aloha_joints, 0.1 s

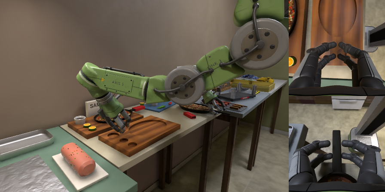R joints 28 11 46 15 100 143 1, 323 -431 17, -71 -5 -71, -7 100 0, 24, tips 18 -22 130, 18 18 129, -18 19 129, -18 -19 129. L joints 20 -10 54 53 79 -133 36, 482 218 72, 1 -50 -86, -100 -3 0, 4, tips 18 11 145, 18 -9 144, -18 -9 144, -18 9 144. Torso joints 824. Base. Camera -49 647 365, 67 -70 -23, -72 -69 1
[0.355, -0.169, 0.939, 0.923, 1.376, -2.326, 0.631, 0.03, 0.018, 0.011, 0.145, 0.018, -0.009, 0.144, -0.018, -0.009, 0.144, -0.018, 0.009, 0.144, 0.485, 0.196, 0.804, 0.254, 1.746, 2.501, 0.017, 0.19, 0.018, -0.022, 0.130, 0.018, 0.018, 0.129, -0.018, 0.019, 0.129, -0.018, -0.019, 0.129, 0.824, 0.000, 0.000, 0.000]

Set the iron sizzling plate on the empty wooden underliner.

[0.355, -0.169, 0.939, 0.923, 1.376, -2.326, 0.631, 0.10, 0.018, 0.014, 0.147, 0.018, -0.014, 0.147, -0.018, -0.014, 0.147, -0.018, 0.014, 0.147, 0.485, 0.196, 0.804, 0.256, 1.746, 2.501, 0.018, 0.23, 0.018, -0.023, 0.131, 0.018, 0.023, 0.131, -0.018, 0.023, 0.131, -0.018, -0.023, 0.131, 0.824, 0.000, 0.000, 0.000]
